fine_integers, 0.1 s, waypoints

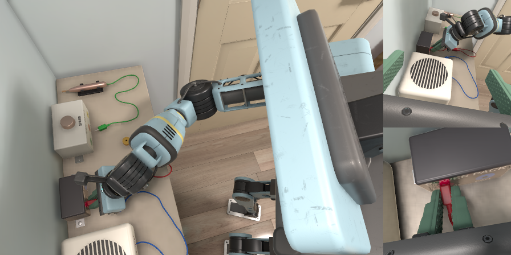R 613 96 35, 55 24 -80, 41 -91 0, 13. L 450 383 306, 37 -85 -38, -92 -40 0, 110. Base. Camera 387 198 784, 0 -45 -90, -99 -15 8
61274,9598,3469,-28006,-5952,-9275,1263,44986,38303,30628,18395,-12024,12409,11000,0,0,0

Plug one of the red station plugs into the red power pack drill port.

62103,10003,3467,-27934,-5956,-9387,0,45063,38342,30580,18394,-12017,12403,11000,-31,-36,2
